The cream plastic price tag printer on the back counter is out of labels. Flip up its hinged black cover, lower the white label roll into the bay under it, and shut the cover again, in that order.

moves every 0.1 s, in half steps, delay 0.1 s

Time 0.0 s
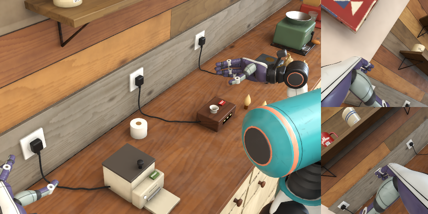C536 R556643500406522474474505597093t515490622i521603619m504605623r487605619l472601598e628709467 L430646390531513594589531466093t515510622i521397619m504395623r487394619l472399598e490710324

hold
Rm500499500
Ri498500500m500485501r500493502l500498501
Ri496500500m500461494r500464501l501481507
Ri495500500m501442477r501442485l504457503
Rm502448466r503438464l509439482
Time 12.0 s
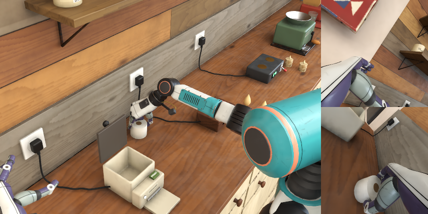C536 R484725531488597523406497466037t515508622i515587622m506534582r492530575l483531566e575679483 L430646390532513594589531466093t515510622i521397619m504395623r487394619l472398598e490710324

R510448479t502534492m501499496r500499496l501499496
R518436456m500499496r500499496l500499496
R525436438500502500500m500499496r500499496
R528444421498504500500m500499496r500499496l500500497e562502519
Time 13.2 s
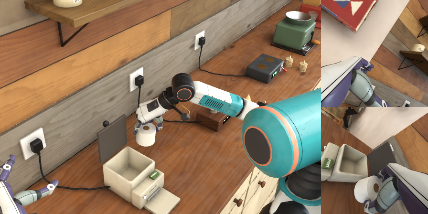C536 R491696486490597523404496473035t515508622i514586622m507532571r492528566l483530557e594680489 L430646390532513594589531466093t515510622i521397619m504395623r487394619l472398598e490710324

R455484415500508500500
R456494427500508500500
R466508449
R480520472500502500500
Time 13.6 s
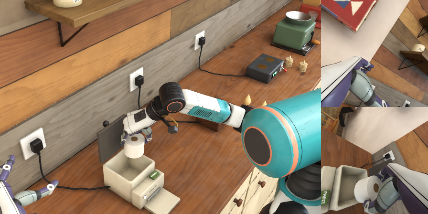C536 R482692468491597524402496479035t515508622i514586622m507532571r492528566l483530557e580680485 L430646390531513594589531466093t515510622i521397619m504395623r487394619l472398598e490710324

R491520489
hold
R500500498500500500500
hold
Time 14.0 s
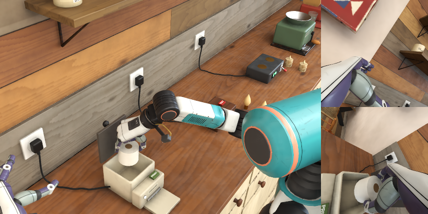C536 R478696464492597524402497480035t515508622i514586622m507532571r492528566l483530557e577682483 L430646390532513594589531466093t515510622i521397619m504395623r487394619l472398598e490710324

hold
R502512500
R500532500
R498554502
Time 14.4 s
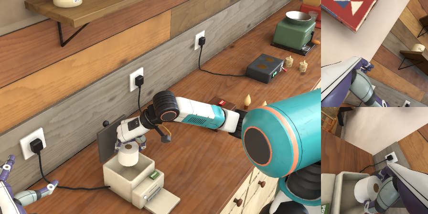C536 R478696464492597524402497481035t515508622i514586622m507532571r492528566l483530557e577683482 L430646390532513594589531466093t515510622i521397619m504395623r487394619l472398598e490710324

R498570502
R500576500
R500574500
R498560500
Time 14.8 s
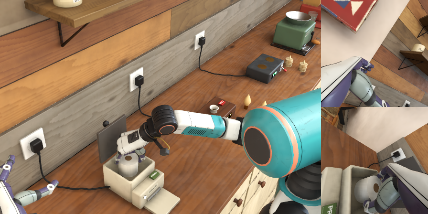C536 R478709464492597524402497480035t515508622i514586622m507532571r492528566l483530557e580689480 L430646390532513594589531466093t515510622i521397619m504395623r487394619l472398598e490710324

R498540500
R500526500
R502520500t502533493i503473499m500501499
R500514500t501516498i501487500
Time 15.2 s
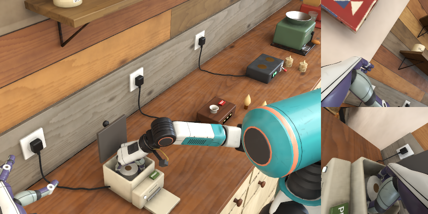C536 R478721464492597524402497481035t515508622i514586622m507532571r492528566l483530557e582694478 L430646390532513594589531466093t515510622i521397619m504395623r487394619l472398598e490710324

R500504500t501500500i499500500m500500501r500500501
Rt500499500i499500500m500499501r500500501
Ri500501500r500500499
Rr500500499
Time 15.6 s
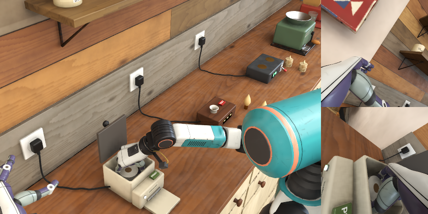C536 R478723464492597524402497480040t515506622i514589622m507532571r492528566l483530557e583694478 L430646390532513594589531466093t515510622i521397619m504395623r487394619l472398598e490710324

Rt501500500i500499500
Rt500497500i500503500m500500502r500500501l500500501
Rt501494500i501506499m500502508r500502505l499501505
Rt500493500i501507499m500502509r500501506l500500505
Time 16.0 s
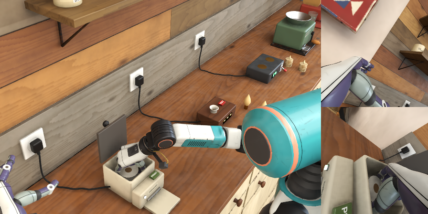C536 R478724464492597524402497480043t515503622i514591622m507531572r492528567l483530558e583694478 L430646390532513594589531466093t515510622i521397619m504395623r487394619l472398598e490710324

Rt500497499i501504499m500503509r500500505l500501509
Rt500501500i501500500m499503508r499502507l500501507
Ri500498501m499503506r499501503l500501504
Rm500502504r499501502l500501502
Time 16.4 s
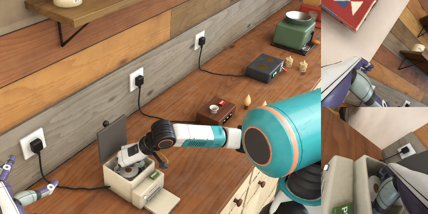C536 R478724464492597524402497480051t515499622i516595621m506535583r492530575l483531566e583694478 L430646390532513594589531466093t515510622i521397619m504395623r487394619l472398598e490710324

Rt500501500m500501502r500501502l500501502
Rt500499500i500501500
R502488500t500499500m500500501l500501502
R502470500l500500502
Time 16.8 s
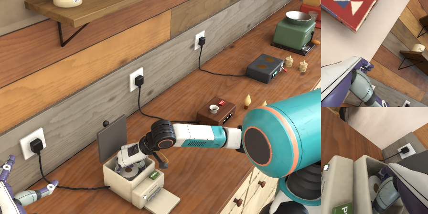C536 R478723464492597524402497480050t515500622i515594621m506536586r491531578l482532568e583694478 L430646390532513594589531466093t515510622i521397619m504395623r487394619l472398598e490710324

R502452498
R502438496l500500502
R500422498500500502500t500503500i500496501e485464515
R502408498500500504500t500507500i500493502
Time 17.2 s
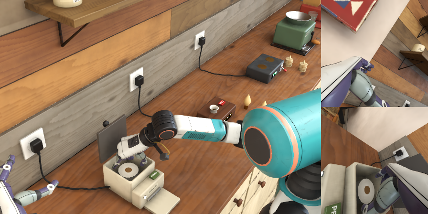C536 R478712464492597524402496480051t515500622i516595621m506536587r492531578l482532570e581691480 L430646390532513594589531466093t515510622i521397619m504395623r487394619l472398598e490710324

R502400500500500506500t500510500i499490502
R502400500499498506500t500506500i500495501m500500499r500500499l501500500
R499400508499496508500t501517499i501483501m500499496r500499496l501500497
R497402518499496512500t500498500i500499500m500501500r500500499l500500501
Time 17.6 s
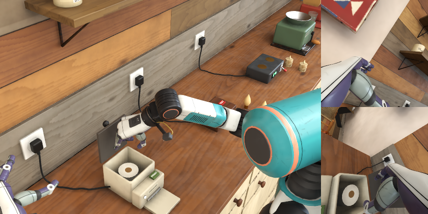C536 R478690464487596524402492479038t515508622i515586623m506536586r492531578l482532570e578682483 L430646390532513594589531466093t515510622i521397619m504395623r487394619l472398598e490710324

R495416541499496514500t500499500m500500501
R491436565499496514500t500498500i499500500l500500502
R486466579499496514500t500499500i500503500m500500501
R481498580501498512500
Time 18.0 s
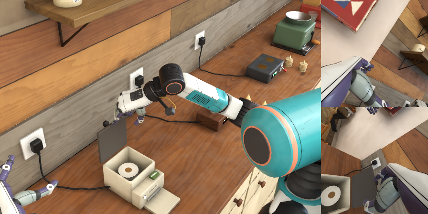C536 R475673475476594523405481476033t515511622i515582623m506536586r492531578l482532570e577674486 L430646390531513594589531466093t515510622i521397619m504395623r487394619l472398598e490710324

R485522565501500508500i500503500
R488536543500500506500
R488538523
R491532511
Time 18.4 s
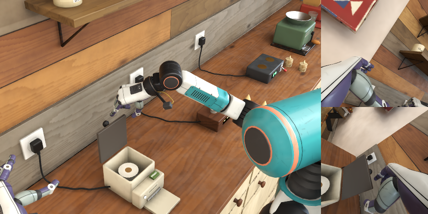C536 R472679488471593523406476476036t515510622i515585623m506536587r492531578l482532570e581676487 L430646390532513594589531466093t515510622i521397619m504395623r487394619l472398598e490710324

R496522502
hold
L502498500
R502500504500500500500 L500500506
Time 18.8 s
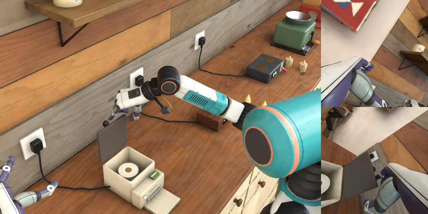C536 R471682488470593523406476476036t515510622i515585623m506536587r492531578l482532570e581679486 L430646389531513594589531466093t515510622i521397619m504395623r487394619l472398598e490710324

hold
hold
L500498498
R504498496
R515496489500500502500
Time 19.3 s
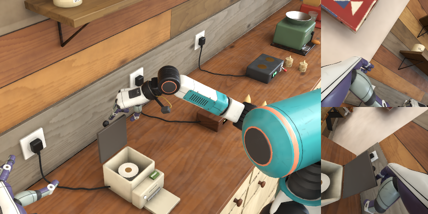C536 R471683489470593523406476476036t515510622i515585623m506536587r492531578l482532570e581679486 L430646390532513594589531466093t515510622i521397619m504395623r487394619l472398598e490710324

R530492479502498502500
R546494468504498504500
R555498459504498504500
R560508455504498504500
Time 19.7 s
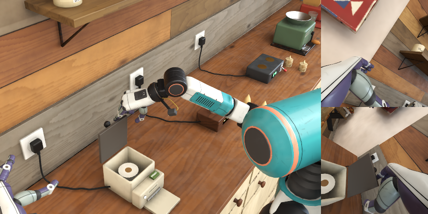C536 R477682485469592524407475474036t515510622i515585623m506536587r492531578l482532570e587680487 L430646390532513594589531466093t515510622i521397619m504395623r487394619l472398598e490710324

R564520453504498506500
R564534455504496506500
R559544457504496504500
R551554462506496503500
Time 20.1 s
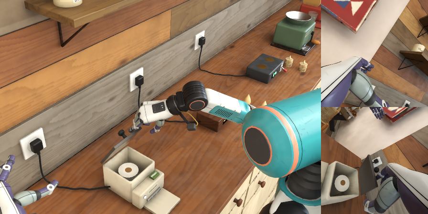C536 R491686474464589527408472472036t515510622i515585623m506536587r492531578l482532570e601685488 L430646390532513594589531466093t515510622i521397619m504395623r487394619l472398598e490710324

R544560468506496505500
R532558477504498506500
R523552484504498504500
R513540491
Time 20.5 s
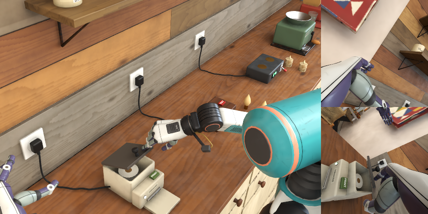C536 R500698467460586530410470468036t515510622i515585623m506536587r492531578l482532570e615691485 L430646390532513594589531466093t515510622i521397619m504395623r487394619l472398598e490710324

R507528493502498502500
R504520496
R502516498
R502512500
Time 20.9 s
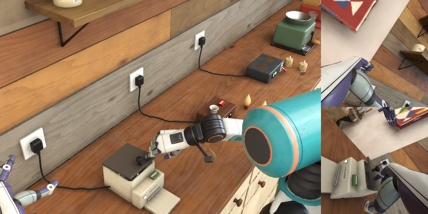C536 R502705466458585532411469466036t515510622i515585623m506536587r492531578l482532570e619693483 L430646390532513594589531466093t515510622i521397619m504395623r487394619l472398598e490710324

R502508500502500500500
R502504500
R502502498
R502502500
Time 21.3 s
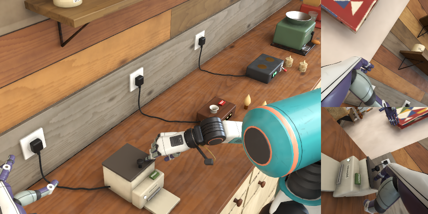C536 R503708466458585532411469466036t515510622i515585623m506536587r492531578l482532570e620694482 L430646390532513594589531466093t515510622i521397619m504395623r487394619l472398598e490710324

R500502500 L500500502
R500502500
R500502498
R502502498 L502498498
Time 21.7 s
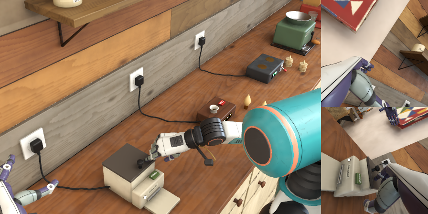C536 R503708466458585532411469466036t515510622i515585623m506536587r492531578l482532570e620694482 L430646391532513594589531466093t515510622i521397619m504395623r487394619l472398598e490710324

R502502500
R502502500
L500500500
R500502500
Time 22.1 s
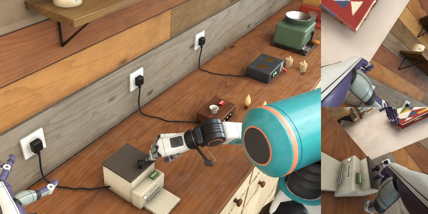C536 R503709466458585532411469466036t515510622i515585623m506536587r492531578l482532570e620694482 L430646390532513594589531466093t515510622i521397619m504395623r487394619l472398598e490710324

R502502498 L502498498
L504498496
L502500500
R500496502t500499500i500501500 L500500504
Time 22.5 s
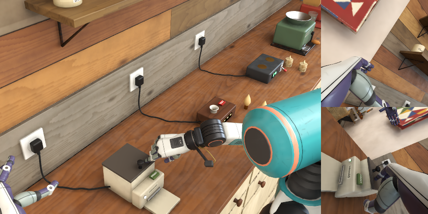C536 R503709465458585532411469466036t515510622i515585623m506536587r492531578l482532570e620695482 L430646389531513594589531466093t515510622i521397619m504395623r487394619l472398598e490710324

R504480500t500495499i500505499e499486510 L500498506
R508458497t500493500i500508499
R513438489i500506499 L500498498
R518426480 L498500496
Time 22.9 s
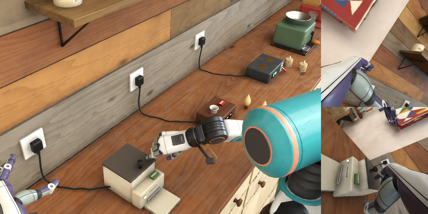C536 R504705465458585532411469467042t515506622i515590622m506536587r492531578l482532570e620692483 L431646391532513594589531466093t515510622i521397619m504395623r487394619l472398598e490710325

R526416478 L500500496
R532414475
R532424475
R526438480
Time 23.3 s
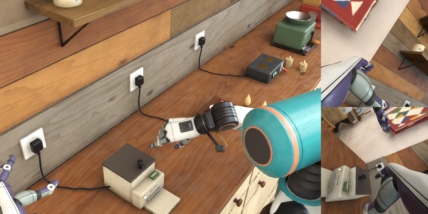C536 R509687461458585532411469466047t515502622i515593622m506536587r492531578l482532570e618685487 L430646390531513594589531466093t515510622i521397619m504395623r487394619l472398598e490710324

R521454484500500500500
R515470489
R510486495
R504496498
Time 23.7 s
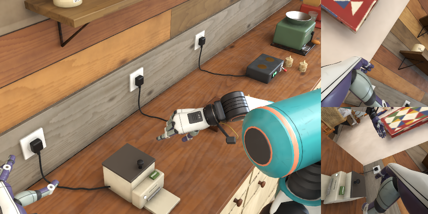C536 R514676457458585532411469466047t515502622i515593622m506536587r492531578l482532570e617680490 L430646390531513594589531466093t515510622i521397619m504395623r487394619l472398598e490710324

hold
hold
hold
hold
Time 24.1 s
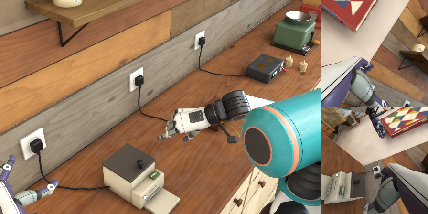C536 R514676457458585532411469466047t515502622i515593622m506536587r492531578l482532570e617680490 L430646390532513594589531466093t515510622i521397619m504395623r487394619l472398598e490710324

hold
R500498500 L500498498
hold
hold
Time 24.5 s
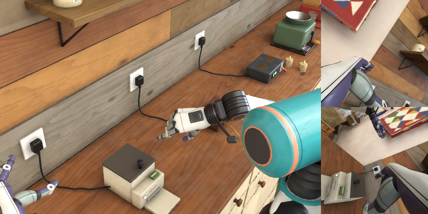C536 R514676457458585532411469466047t515502622i515593622m506536587r492531578l482532570e616680490 L430646390532513594589531466093t515510622i521397619m504395623r487394619l472398598e490710324

hold
hold
L502500500
hold
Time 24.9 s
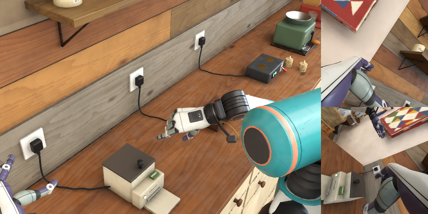C536 R514676457458585532411469466047t515502622i515593622m506536587r492531578l482532570e616680490 L430646390532513594589531466093t515510622i521397619m504395623r487394619l472398598e490710324

L502500498
hold
hold
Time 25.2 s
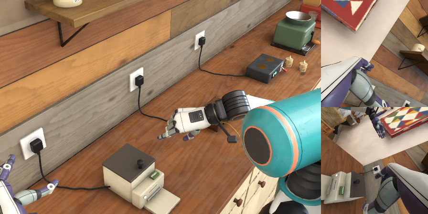C536 R514676457458585532411469466047t515502622i515593622m506536587r492531578l482532570e616680490 L430646390532513594589531466093t515510622i521397619m504395623r487394619l472398598e490710324

hold
hold
L502498498
hold
hold
L498500504
R500500504 L499500506
done
